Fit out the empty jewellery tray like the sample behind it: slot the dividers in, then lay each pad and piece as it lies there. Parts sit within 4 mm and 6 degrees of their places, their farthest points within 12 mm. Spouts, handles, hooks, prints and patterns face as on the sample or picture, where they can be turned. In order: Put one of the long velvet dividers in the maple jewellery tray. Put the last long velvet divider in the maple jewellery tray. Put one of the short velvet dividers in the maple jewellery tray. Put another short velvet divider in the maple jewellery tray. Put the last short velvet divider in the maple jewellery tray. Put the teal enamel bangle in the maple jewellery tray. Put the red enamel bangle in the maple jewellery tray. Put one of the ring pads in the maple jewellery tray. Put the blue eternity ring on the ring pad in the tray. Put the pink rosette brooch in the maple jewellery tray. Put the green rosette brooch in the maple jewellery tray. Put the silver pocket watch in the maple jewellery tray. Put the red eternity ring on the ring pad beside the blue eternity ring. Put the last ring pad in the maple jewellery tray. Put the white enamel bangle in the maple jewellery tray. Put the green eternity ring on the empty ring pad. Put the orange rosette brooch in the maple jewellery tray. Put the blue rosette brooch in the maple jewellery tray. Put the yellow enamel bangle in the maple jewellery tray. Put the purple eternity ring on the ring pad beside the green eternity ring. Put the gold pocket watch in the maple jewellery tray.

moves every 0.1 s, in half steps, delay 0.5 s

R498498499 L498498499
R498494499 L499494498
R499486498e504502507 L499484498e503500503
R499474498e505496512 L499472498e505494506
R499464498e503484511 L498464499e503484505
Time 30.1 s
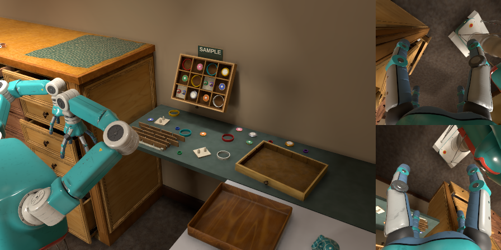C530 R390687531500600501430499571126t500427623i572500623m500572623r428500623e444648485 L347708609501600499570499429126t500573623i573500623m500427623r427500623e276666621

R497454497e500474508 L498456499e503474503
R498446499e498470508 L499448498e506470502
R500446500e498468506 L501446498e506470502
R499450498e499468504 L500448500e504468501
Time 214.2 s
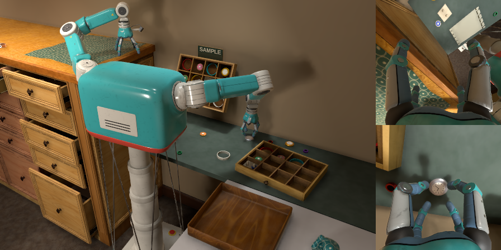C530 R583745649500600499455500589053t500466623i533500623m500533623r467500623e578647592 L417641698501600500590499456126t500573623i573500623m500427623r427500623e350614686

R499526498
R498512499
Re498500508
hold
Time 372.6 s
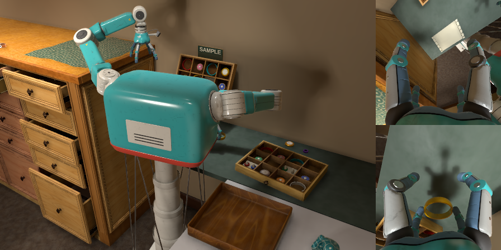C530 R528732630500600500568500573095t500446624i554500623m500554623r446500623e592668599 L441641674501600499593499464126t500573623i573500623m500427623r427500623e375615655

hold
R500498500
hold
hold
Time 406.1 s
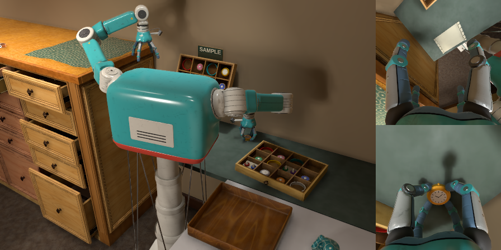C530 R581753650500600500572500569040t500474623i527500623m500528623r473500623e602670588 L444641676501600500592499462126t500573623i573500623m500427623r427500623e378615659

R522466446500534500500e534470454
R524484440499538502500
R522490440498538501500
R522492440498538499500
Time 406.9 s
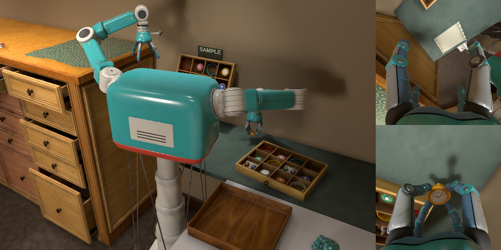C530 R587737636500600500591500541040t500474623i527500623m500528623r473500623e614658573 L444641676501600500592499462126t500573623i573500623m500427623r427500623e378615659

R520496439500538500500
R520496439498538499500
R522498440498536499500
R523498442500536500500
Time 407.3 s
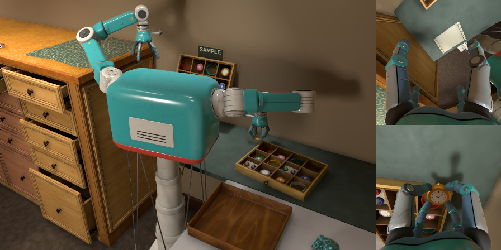C530 R591737624500600500598500517040t500474623i527500623m500528623r473500623e617657564 L444641676501600500592499462126t500573623i573500623m500427623r427500623e378615659

R525498443500538500500
R524498445500538500500
R526498445499538502500
R530496448499536502500
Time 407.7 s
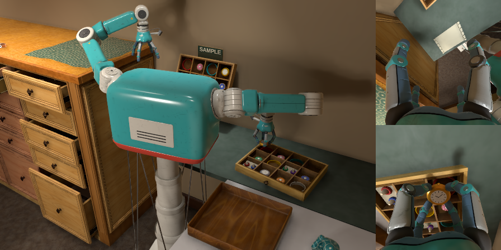C530 R596737609500600500599500485040t500474623i527500623m500528623r473500623e621652549 L444641676501600500592499462126t500573623i573500623m500427623r427500623e378615659

R533496451500536500500
R535498452498538499500
R537498452498538499500
R541498458500538500500
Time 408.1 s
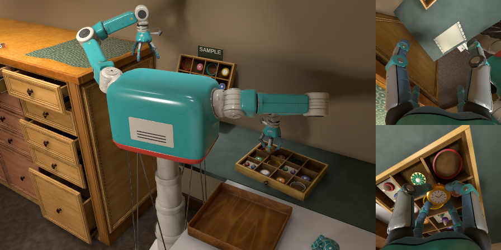C530 R602737597500600500591500458040t500474623i527500623m500528623r473500623e621647538 L444641676501600500592499462126t500573623i573500623m500427623r427500623e378615659

R545498461500536500500
R548498464500536500500
R553498468500538500500
R556498471498538499500
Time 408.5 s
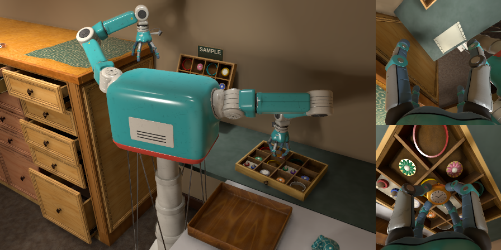C530 R609737586500600499575500434040t500474623i527500623m500528623r473500623e620641529 L444641676501600500592499462126t500573623i573500623m500427623r427500623e378615659

R560498474498538499500
R564498479500536500500
R570500483501536498500
R570502489501534498500
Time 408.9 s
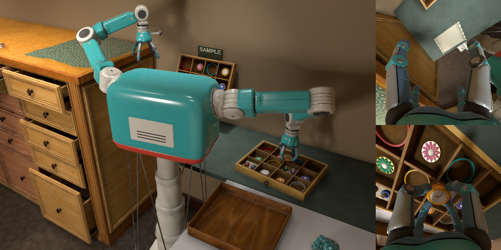C530 R620737579499600500553500415040t500474623i527500623m500528623r473500623e618636524 L444641676501600500592499462126t500573623i573500623m500427623r427500623e378615659

R567506492500530500500e506512516
R554510495500524500500
R535510500501516498500
R515508498498508499500
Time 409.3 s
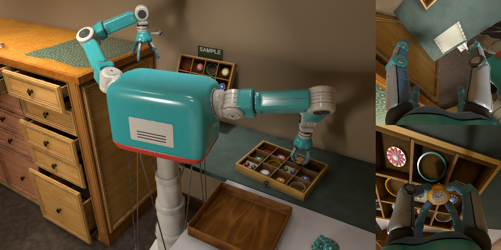C530 R634737574500600500528500404040t500474623i527500623m500528623r473500623e618636523 L444641676501600500592499462126t500573623i573500623m500427623r427500623e378615659

R505502497
hold
hold
hold
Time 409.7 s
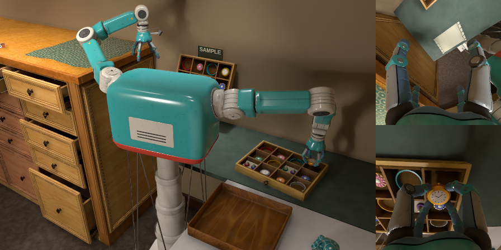C530 R646739573500600500509500400040t500474623i527500623m500528623r473500623e619639525 L444641676501600500592499462126t500573623i573500623m500427623r427500623e378615659

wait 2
R500500500
R500502500
R501506498
R499508498
R499508498
R501508498
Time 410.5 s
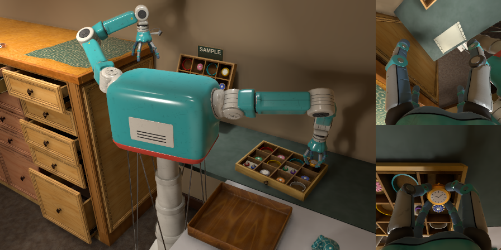C530 R647740573500600499508499400040t500474623i527500623m500528623r473500623e619640526 L444641676501600500592499462126t500573623i573500623m500427623r427500623e378615659

R500508500
R498508499
R498508499
R500508500
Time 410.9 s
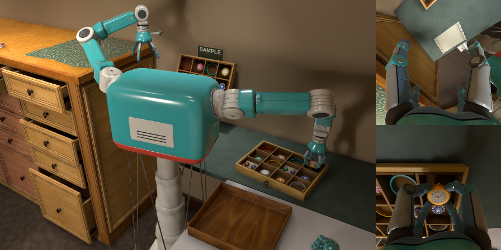C530 R647742573500600499508499400040t500474623i527500623m500528623r473500623e619641527 L444641676501600500592499462126t500573623i573500623m500427623r427500623e378615659

R501508498t500509497m501486495r513501495
R501508498
R498510499
R498510499
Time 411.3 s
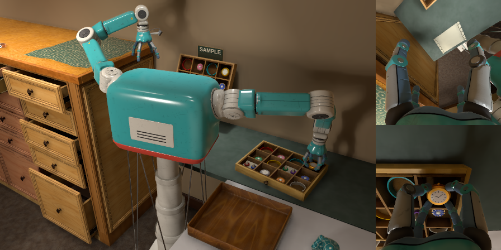C530 R647745573500600499508499400040t500474623i527500623m500528623r473500623e620643527 L444641676501600500592499462126t500573623i573500623m500427623r427500623e378615659

R500508500
R501508498m501486495r513501495
R499508498m501486495r513501495
R500506500m501486495r513501495
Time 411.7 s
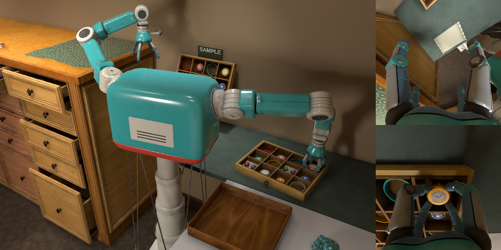C530 R647747573500600499508499400040t500474623i527500623m500528623r473500623e620644528 L444641676501600500592499462126t500573623i573500623m500427623r427500623e378615659

R500502500m501486495r513501495
R500498500m501486495r513501495
Rm501486495r513501495
Rm501486495r513501495
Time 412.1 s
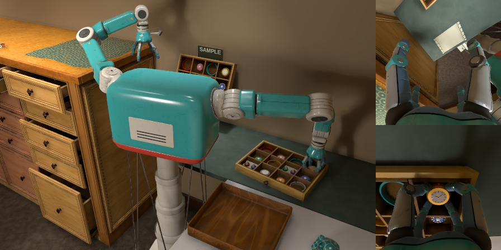C530 R647750572500600499508499400040t500474623i527500623m500528623r473500623e620646529 L444641676501600500592499462126t500573623i573500623m500427623r427500623e378615659

Rm501486495r513501495
Rm501486495
Rm501486495
Rt500508497i488501496m501487495r512501495
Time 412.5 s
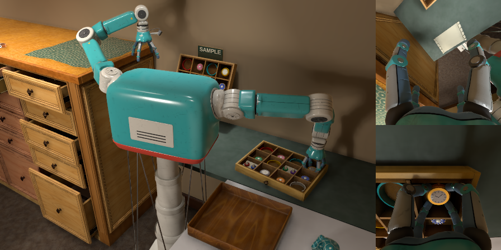C530 R647750572500600499508499400041t500473623i527500623m500527623r473500623e620646529 L444641676501600500592499462126t500573623i573500623m500427623r427500623e378615659

Rt500504499i495500498m501494498r505500498
Rt500499500i501500500m500501500r499500500
Rt500498500i502500500m500502500r498500500
Ri502500500m500502500r498500500
Ri502500500m500502500
hold
Ri503500500r498500500
Rm500503500r497500500
hold
Ri504500500m500504500
Rr496500500
R500486500
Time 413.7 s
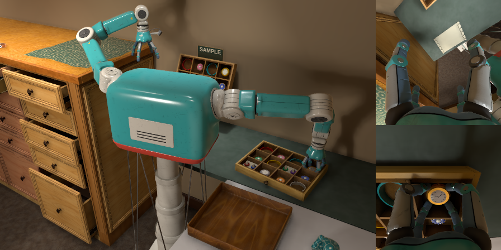C530 R647750572500600499508499400044t500471623i528500623m500528623r472500623e620646529 L444641676501600500592499462126t500573623i573500623m500427623r427500623e378615659

R502468501i505500500m500505500
R502442501r496500500
R499426498m500500499r499500500
R499442498t500499500i499500500m500498500r501500500
R500474500i498500500r502500500
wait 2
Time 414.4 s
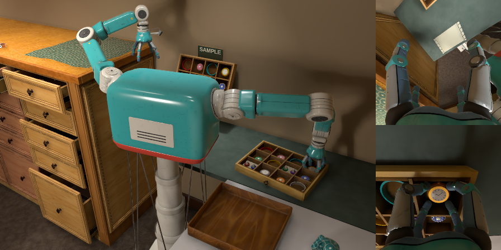C530 R647746573500600500508500400047t500471623i531500623m500532623r469500623e619642527 L444641676501600500592499462126t500573623i573500623m500427623r427500623e378615659

R499498498i499500500
hold
hold
R499498498
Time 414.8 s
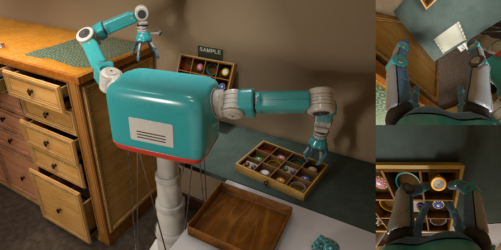C530 R647736573500600499508499400047t500470623i531500623m500531623r470500623e619637525 L444641676501600500592499462126t500573623i573500623m500427623r427500623e378615660

hold
hold
R498456499500498500500t500498500i502500500m500501500r498500500
R496414501500496500500t500490500i510500500m500510500r490500500
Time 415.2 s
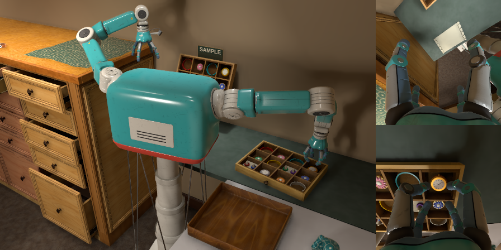C530 R647736573500600499508499400047t500470623i530500623m500530623r470500623e619637525 L444641676501600500592499462126t500573623i573500623m500427623r427500623e378615659

R489394503500492500500t500482500i518500500m500518500r481500500
R482400505500486500500t500476500i525500500m500525500r475500500
R472420511502478501500t500473500i528500500m500528500r472500500
R463442514502472501500t500483500i522500500m500522500r479500500
R458468515500470500500t500488499i513500499m500513499
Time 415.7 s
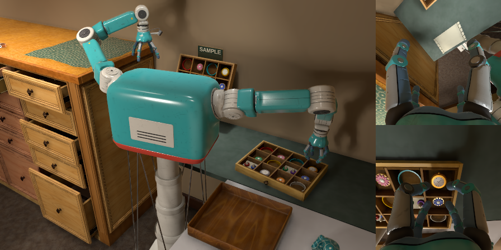C530 R646728573500600499510499400051t500467623i532500623m500532623r468500623e617632522 L444641676501600500592499462126t500573623i573500623m500427623r427500623e378615659

R461488514499472502500
R469498512501478502500
R479498508502484501500
R489498503
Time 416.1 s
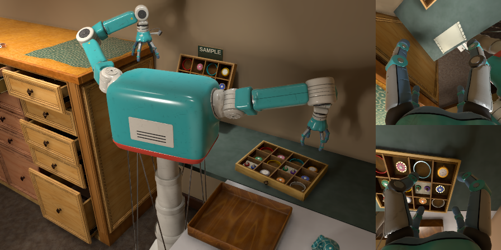C530 R640710575500600500525500403110t500438624i562500624m500562624r439500624e613623517 L444641676501600500592499462126t500573623i573500623m500427623r427500623e378615659

R496498501500498500500
hold
hold
hold
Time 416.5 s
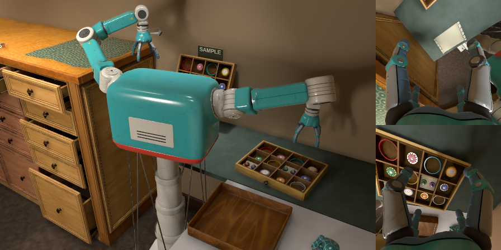C530 R634709578500600500541500409120t500433623i567500623m500567623r434500624e613623517 L444641676501600500592499462126t500573623i573500623m500427623r427500623e378615659

hold
R499498498
hold
hold
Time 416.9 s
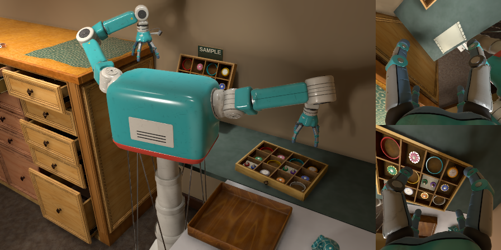C530 R633709578500600500542500409120t500433623i567500623m500567623r434500624e613623517 L444641676501600500592499462126t500573623i573500623m500427623r427500623e378615659

hold
hold
hold
hold
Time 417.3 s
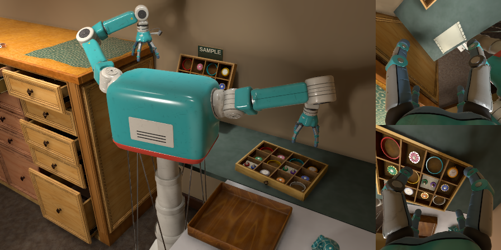C530 R633709578500600500542500409120t500433623i567500623m500567623r434500624e613623517 L444641676501600500592499462126t500573623i573500623m500427623r427500623e378615659

hold
hold
hold
hold
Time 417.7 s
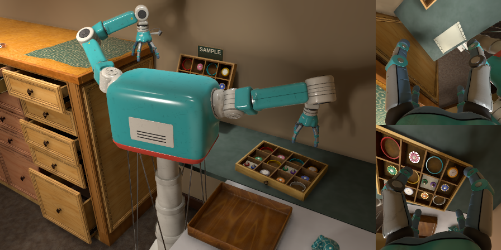C530 R633709578500600500542500409120t500433623i567500623m500567623r434500624e613623517 L444641676501600500592499462126t500573623i573500623m500427623r427500623e378615659

done
